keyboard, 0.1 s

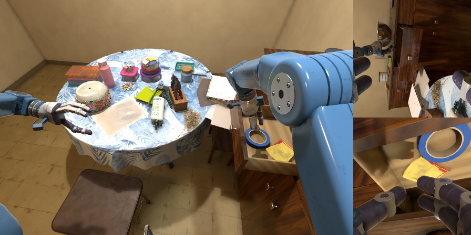R 316 510 418, 48 86 -19, 37 -1 93, 12, tips 0 -15 145, 12 14 147, -12 14 146. L -322 454 384, 95 28 -14, -28 96 -4, 91, tips 0 55 146, 12 -54 147, -12 -54 147. Head 9 47. Camera 1510, 0 74 67, 100 0 0

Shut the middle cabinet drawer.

R> a22 f2 w3 j2
